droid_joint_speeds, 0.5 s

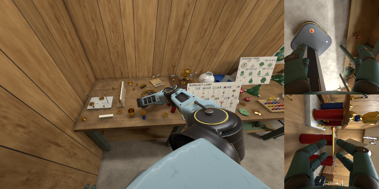R joints 56 43 -103 57 -148 111 -37, 384 -566 873, -37 -92 -14, -5 -13 99, 20, tips 19 -18 131, 19 18 131, -19 18 131, -19 -18 131. L joints -42 12 0 132 -150 81 -40, 239 171 793, 11 -37 -92, 67 -65 35, 112, tips 19 66 131, 19 -66 131, -19 -66 131, -19 66 131. Torso joints 755. Base. Head -42 45. Camera 113 -55 1458, 53 -47 -71, -67 -74 0

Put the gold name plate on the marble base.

[0.00, 0.05, 0.00, 0.01, 0.00, -0.05, 0.00, 0.82, 0.000, 0.000, 0.000, 0.000, 0.000, 0.000, 0.000, 0.000, 0.000, 0.000, 0.000, 0.000, 0.00, 0.00, 0.00, 0.00, 0.00, 0.00, 0.00, 0.00, 0.000, 0.000, 0.000, 0.000, 0.000, 0.000, 0.000, 0.000, 0.000, 0.000, 0.000, 0.000, 0.000, 0.000, 0.000, 0.000, 0.00, 0.00]
